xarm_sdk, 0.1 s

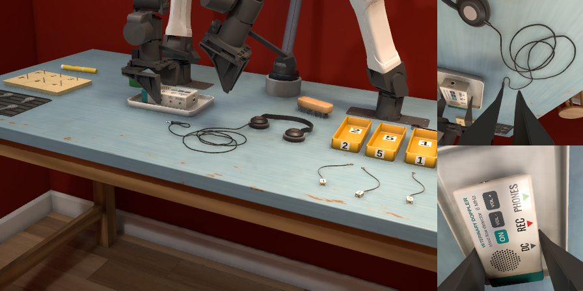R 258 -230 802, 1 0 -100, 100 3 1, 75. L 373 -3 890, 3 -41 -91, 99 10 -1, 20. Camera 1386 439 1210, -84 -38 -38, -43 90 3
right.set_servo_cartesian([258.3, -230.4, 802.1, 179.7, 0.3, 92.0])
right.set_gripper_position(850)
left.set_servo_cartesian([372.6, -3.0, 890.2, -179.4, 24.4, 96.2])
left.set_gripper_position(222)

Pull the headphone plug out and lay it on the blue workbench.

right.set_servo_cartesian([257.1, -230.4, 803.2, 180.0, 0.3, 92.0])
